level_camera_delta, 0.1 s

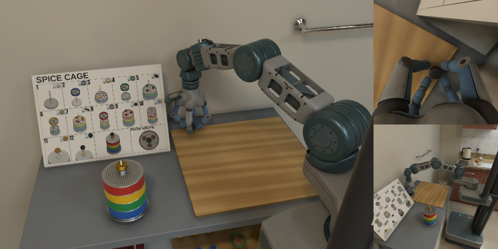R 7 704 1038, 0 100 0, 12 0 99, 40, tips 0 -30 157, 30 0 157, 0 29 157, -29 0 157. Base. Camera 744, -1 56 83, 100 1 0

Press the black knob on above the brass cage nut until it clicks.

R500500500500500500490t500505500i496500501m500495500r504500501
